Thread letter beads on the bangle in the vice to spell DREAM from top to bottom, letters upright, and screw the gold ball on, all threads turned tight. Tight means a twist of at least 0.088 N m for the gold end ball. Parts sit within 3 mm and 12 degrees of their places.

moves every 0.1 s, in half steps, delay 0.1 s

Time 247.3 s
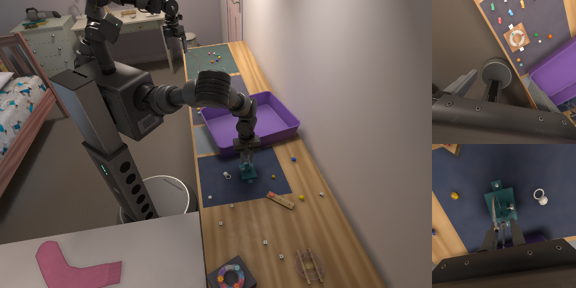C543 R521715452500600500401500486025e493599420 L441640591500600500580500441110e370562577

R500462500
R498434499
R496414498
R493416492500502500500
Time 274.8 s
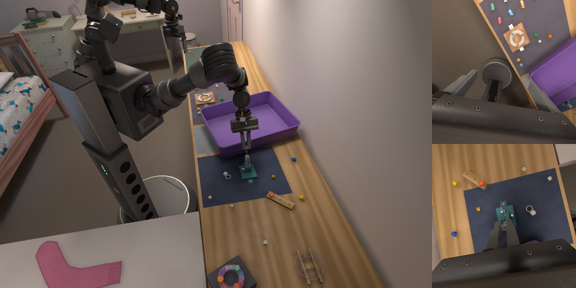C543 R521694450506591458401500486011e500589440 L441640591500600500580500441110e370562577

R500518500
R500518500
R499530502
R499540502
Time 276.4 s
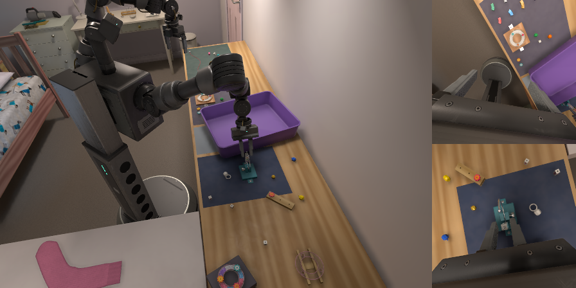C543 R521705450506591458401500486026e505596440 L441640591500600500580500441110e370562577

R494448495503500499500
R485438489504498500500
R464450468508494501500e428452450
R440470447512492503500
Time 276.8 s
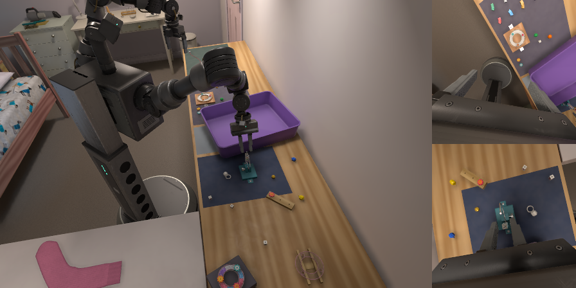C543 R520695449507591460401501486026e499590437 L441640592500600500580500441110e370562577

R424496431518490504500
R416516423522488505500
R412532423525488507500
R413540426525488507500
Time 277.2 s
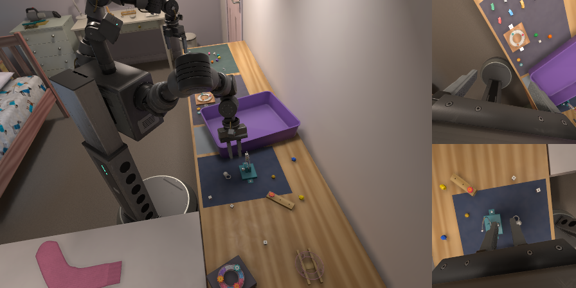C543 R506693436507596471402500478026e477586417 L441640591500600500580500441110e370562577

R414550429525488507500
R420556434523488508500
R435558449518490508500e419534460
R453554464513492506500e481480509
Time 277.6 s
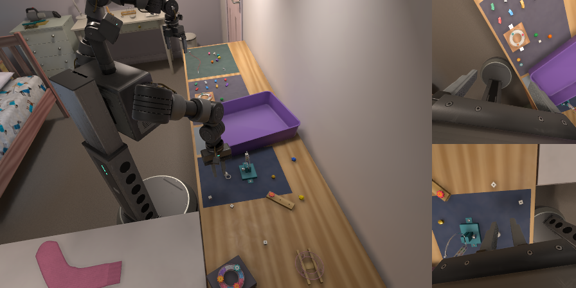C543 R489703422504599490405501470026e449596398 L441640591500600500580500441110e370562577

R462550468509494504500e511466525
R470550474507494503500e515494507
R479554484507496503500e523518493
R487544490e530516496
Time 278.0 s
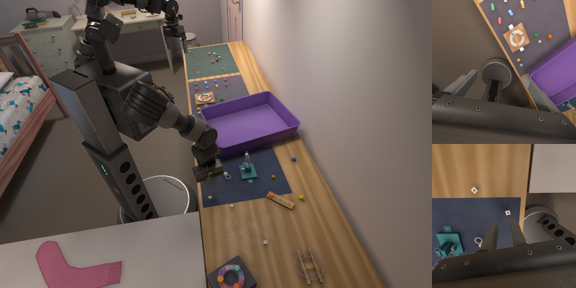C543 R480714415501600498406500465026e448594398 L441640592500600500580500441110e370562577

R496528494e528506501
R500512500e516500503
Re506500501
hold
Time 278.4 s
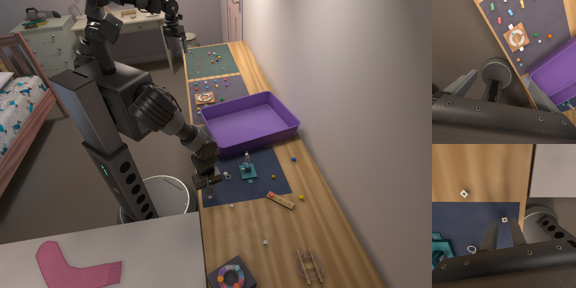C543 R479721413500600500407500464026e453597398 L441640591500600500580500441110e370562577

hold
hold
hold
hold
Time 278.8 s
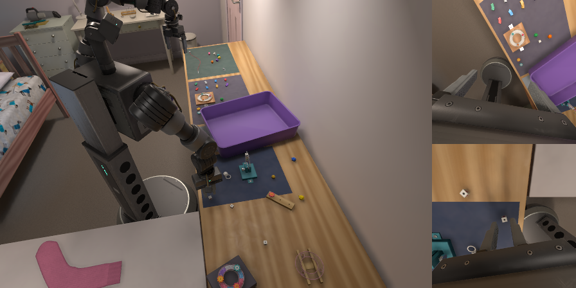C543 R479721413500600500406500465026e453597398 L441640591500600500580500441110e370562577

hold
hold
R498512499
R497522501500498500500
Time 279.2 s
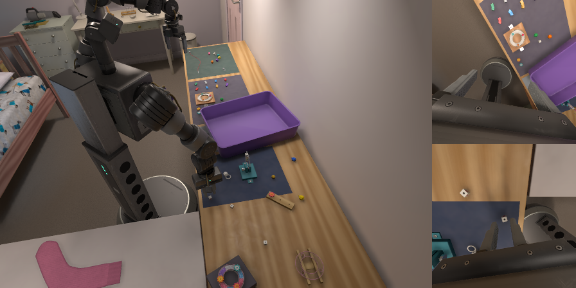C543 R479721413500600500407500465026e453597398 L441640591500600500580500441110e370562577

R499530502
R500528500
R500522500
R500514500
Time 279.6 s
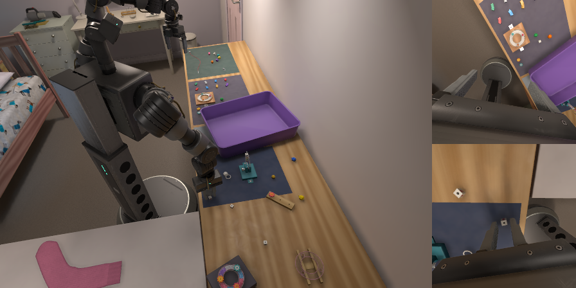C543 R478727414500600500407500464026e455602396 L441640591500600500580500441110e370562577

hold
hold
R498500499
R498500499500500500482
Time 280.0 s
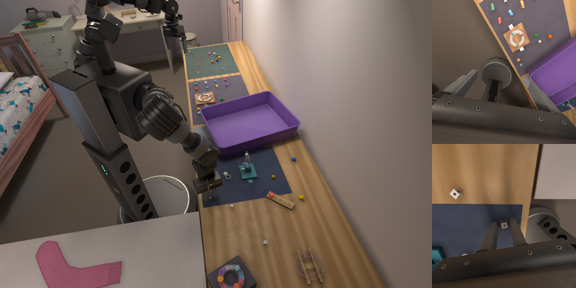C543 R478728414500600500407500464026e456603395 L441640591500600500580500441110e370562577

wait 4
R500500500500500500496
hold
hold
R499486502
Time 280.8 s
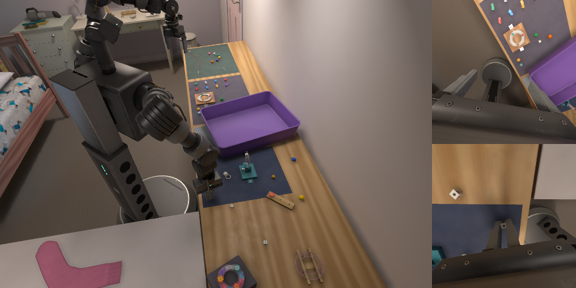C543 R478728413500600500407500464011e456603395 L441640591500600500580500441110e370562577

R503466503500502500500
R512436512500504500500
R526416525501508498500
R547412543501510498500
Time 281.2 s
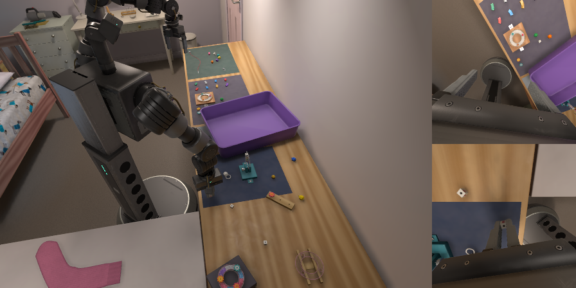C543 R479722414500600500406500465011e454597398 L441640591500600500580500441110e370562577

R563418559500512500500
R575430568502512501500
R581440573502514501500
R586450578502514501500
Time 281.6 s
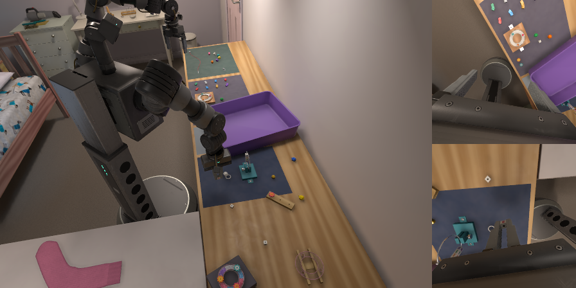C543 R491705425500600500404500472011e459583410 L441640592500600500580500441110e370562577

R585458580500514500500
R586466578501512498500
R581474573501510498500e555516520
R569482561503508499500e548524510
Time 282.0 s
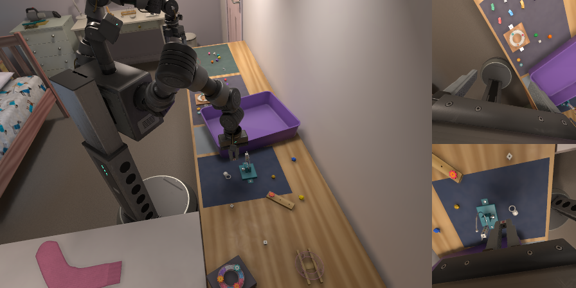C543 R509696441500600499402500482011e471578421 L441640592500600500580500441110e370562577

R551490547e540516513
R532496527500502500500e527506514
R515498515
R506498507
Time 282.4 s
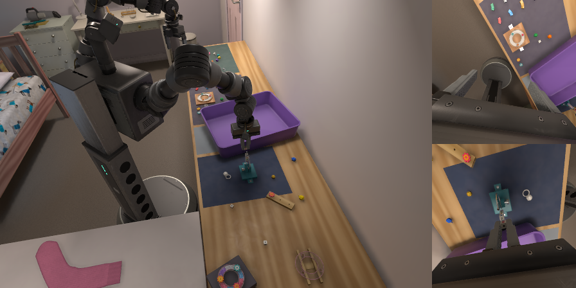C543 R520693451500600500401500486011e480582424 L441640591500600500580500441110e370562577

hold
hold
hold
hold
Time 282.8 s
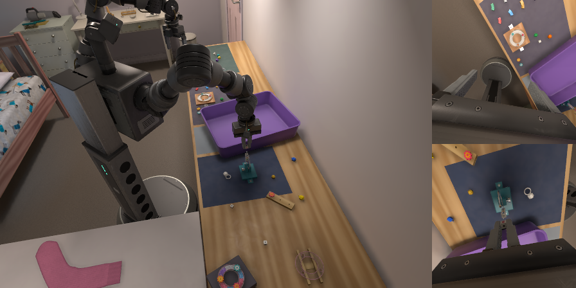C543 R521693452500600500401500486011e481582425 L441640591500600500580500441110e370562577

R498510499
R499522497
R501526498
R503522499
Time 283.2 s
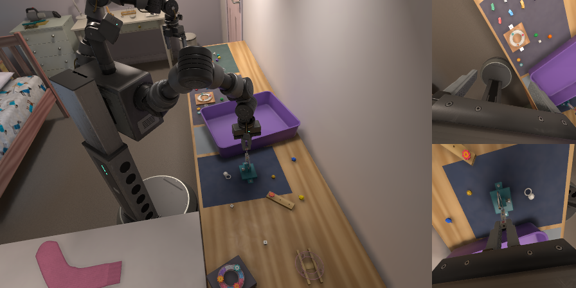C543 R521696452500600500401500486011e482583424 L441640591500600500580500441110e370562577

R500516500
R497514501
R497518501
R500522500
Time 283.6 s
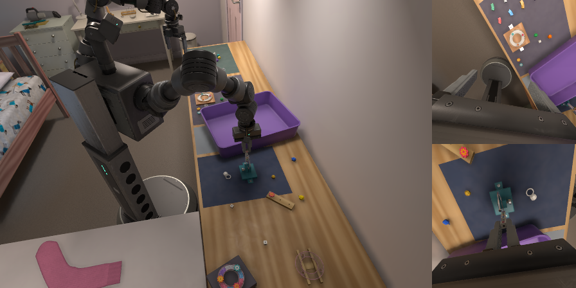C543 R521699452500600500401500486011e484586424 L441640592500600500580500441110e370562577

R500518500
R500512500500500500515
hold
hold
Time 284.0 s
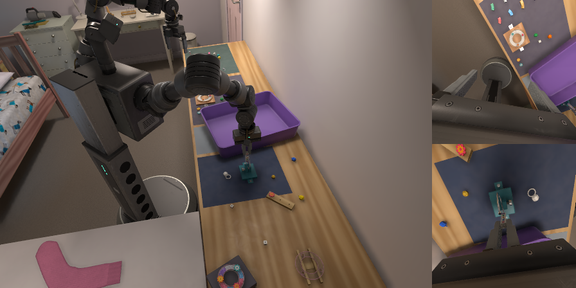C543 R521703452500600500401500486013e486588423 L441640591500600500580500441110e370562577

hold
hold
hold
hold
hold
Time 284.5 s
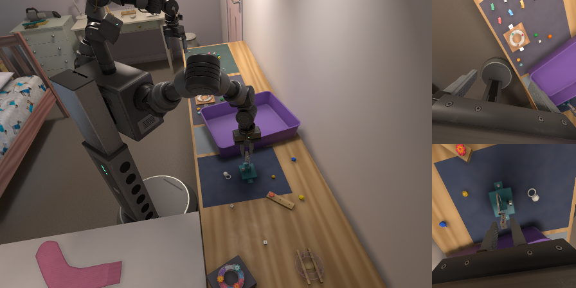C543 R521703452500600500401500486026e486589423 L441640591500600500580500441110e370562577

hold
R500484500
R501468498
R512454492
R529452484
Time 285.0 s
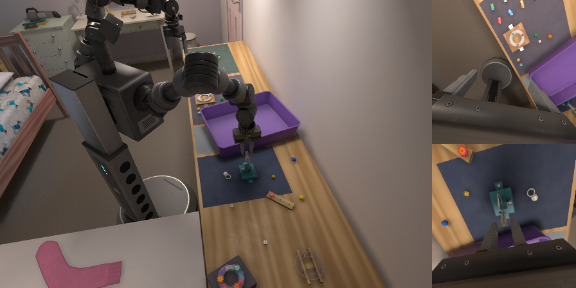C543 R521700452500600500401500486026e485587423 L441640591500600500580500441110e370562577

R560472468500498500500
R589500452
R600536448500498500500
R594562452500496500500
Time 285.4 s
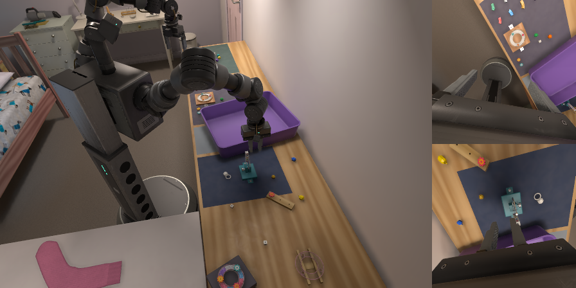C543 R532694446500600500401500485026e485586425 L440640592500600500580500441110e370562577

R572586462
R550596472498498499500e559576505
R526590485e547566503
R512574492499498497500
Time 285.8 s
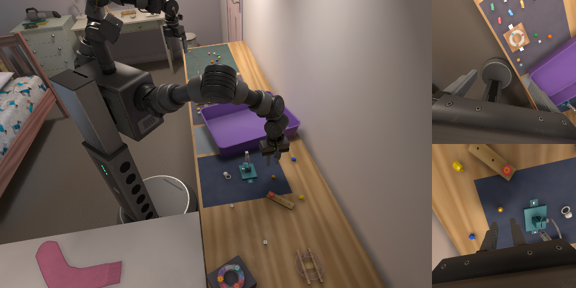C543 R548710437499600501401500483026e499600426 L441640591500600500580500441110e369562577

R504546500
R500524500
R499508502
hold
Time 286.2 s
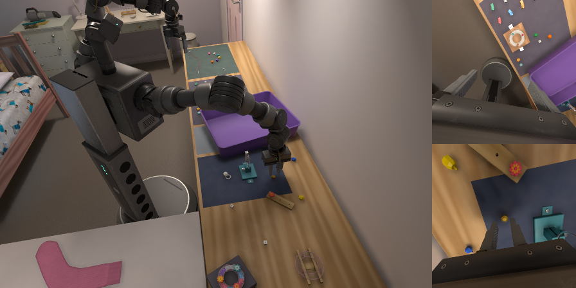C543 R550721436500600500402500482026e503608426 L441640591500600500580500441110e370562577

hold
hold
hold
R498510499
R498522499
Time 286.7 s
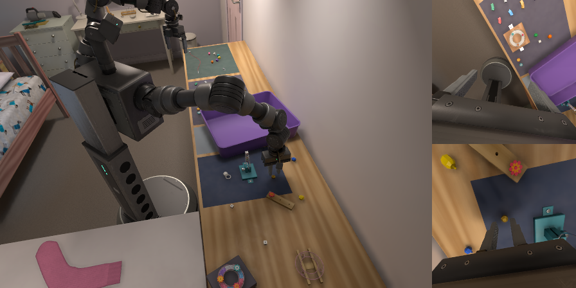C543 R550721436501600500402501482026e503608425 L441640591500600500580500441110e370562577

R497530501499502502500
R498530499
R500524500500500500500
R500514500
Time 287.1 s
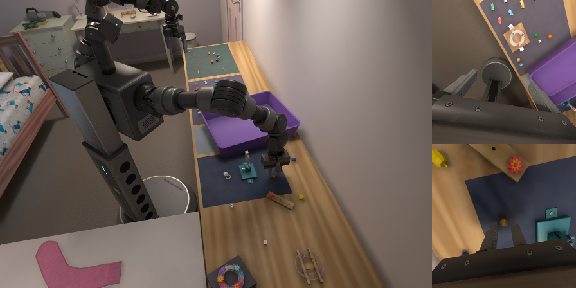C543 R549726436500600500401500483026e505612425 L441640591500600500580500441110e370562577

R498506499
R498502499
hold
R500500500500500500483
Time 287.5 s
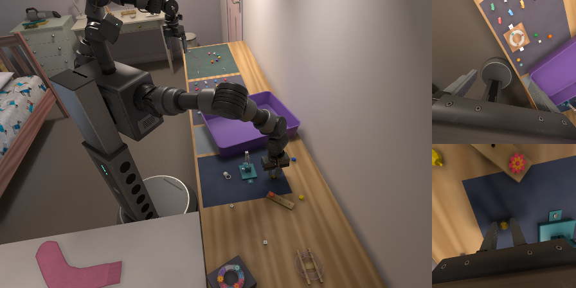C543 R549728436500600500402500483026e505614425 L441640591500600500580500441110e370562577

hold
hold
hold
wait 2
R497484503500488500504
